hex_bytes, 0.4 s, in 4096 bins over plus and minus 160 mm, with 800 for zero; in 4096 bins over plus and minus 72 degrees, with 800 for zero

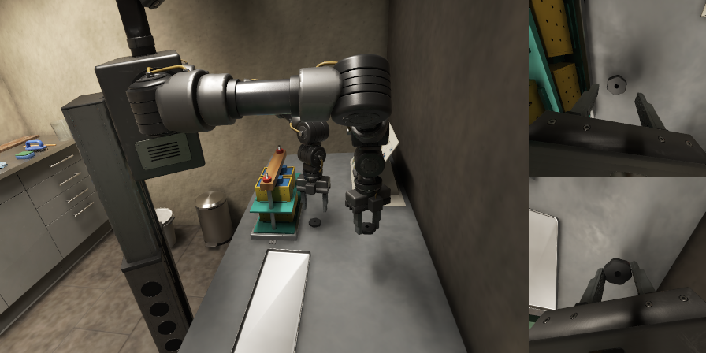R 223 543 707, 0 100 0, 96 0 29, 45. L 106 610 942, 0 100 0, 91 0 -41, 65. Base. Camera 1486, -6 44 90, 99 13 0

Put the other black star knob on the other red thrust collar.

800800800800800800B0D7A08228468038037E3692800800800
